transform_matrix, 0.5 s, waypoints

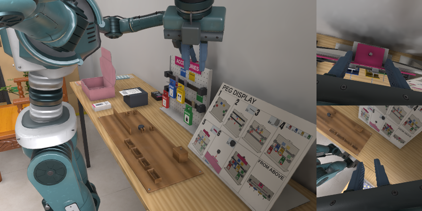R 307 -354 440, 25 33 -91, 79 -61 -1, 22. L 604 212 311, 42 3 -91, 9 -100 1, 70. Base. Camera 31 -830 574, 34 85 -39, 93 -37 0
right matrix: 0.563 0.789 0.248 0.307 0.716 -0.615 0.330 -0.354 0.413 -0.008 -0.911 0.440; gripper: 0.022
left matrix: 0.904 0.092 0.417 0.604 0.087 -0.996 0.031 0.212 0.418 0.008 -0.908 0.311; gripper: 0.070
base: 0.000 0.000 0.000

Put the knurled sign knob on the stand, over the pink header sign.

right matrix: 0.563 0.789 0.247 0.306 0.714 -0.614 0.336 -0.354 0.417 -0.013 -0.909 0.439
left matrix: 0.890 0.283 0.358 0.532 0.287 -0.957 0.044 0.205 0.355 0.064 -0.933 0.321
base: -0.001 0.000 0.000
